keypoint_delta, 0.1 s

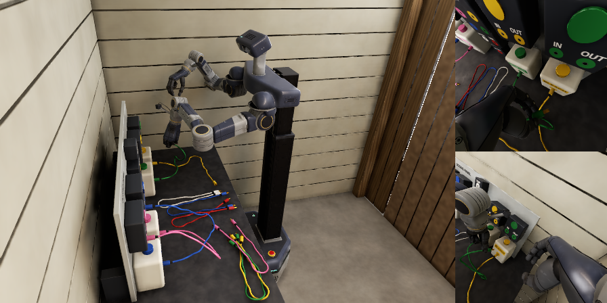R -273 629 1697, -9 96 -26, -84 -22 -49, 24, tips 15 28 124, 23 66 125, 7 67 125, -10 40 66, -21 39 60. L -290 827 1490, -8 86 51, 29 -46 84, 8, tips 15 -34 124, 24 -58 126, 7 -56 125, -10 -43 56, -22 -42 51. Base. Camera 1014, 1 51 86, 100 -2 0

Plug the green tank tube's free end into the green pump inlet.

R500500500504501503496499499t500500500i500500500m500500500r500500499l500500500 L499491485476498497486491510t502485495i498509497m499507497r500500500l501501500 B500500500
